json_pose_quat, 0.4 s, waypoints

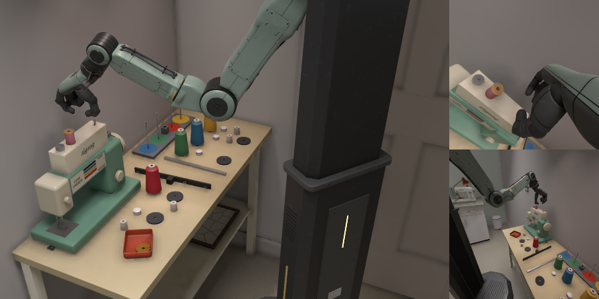R 496 475 353, 8 -13 -99, 76 64 -2, 23, tips 22 27 129, 22 86 131, 8 53 89, -13 49 80. Base. Camera -918 764 1102, 74 -41 -54, -48 -88 0
{"arm": {"position": [0.496, 0.475, 0.353], "rotation": [0.066, 0.420, 0.904, -0.043], "gripper": 0.023, "thumb": [0.022, 0.027, 0.129], "index": [0.022, 0.086, 0.131], "middle": [0.008, 0.053, 0.089], "ring": [-0.013, 0.049, 0.080]}, "base": [0.000, 0.000, 0.000]}

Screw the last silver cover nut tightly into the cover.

{"arm": {"position": [0.555, 0.396, 0.345], "rotation": [0.006, 0.298, 0.955, -0.004], "thumb": [0.022, 0.028, 0.129], "ring": [-0.013, 0.048, 0.079]}}
